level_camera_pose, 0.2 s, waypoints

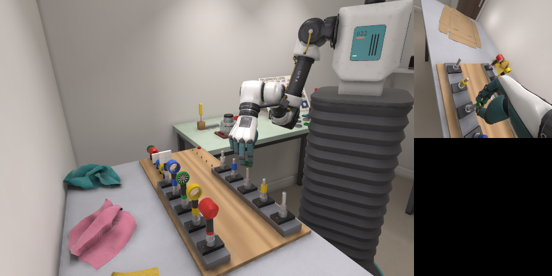R 116 320 673, 0 100 0, -39 0 -92, 9, tips 15 32 124, 25 54 126, 6 58 125, -10 43 56, -22 42 51. Base. Camera 459, -1 34 94, 100 4 0
R529580418500600500461500408009t500500500i500500500m500500500r500500500l500500500 B500500500

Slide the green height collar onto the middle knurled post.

R529581418500600500461500408000t502515495i498492497m500493497
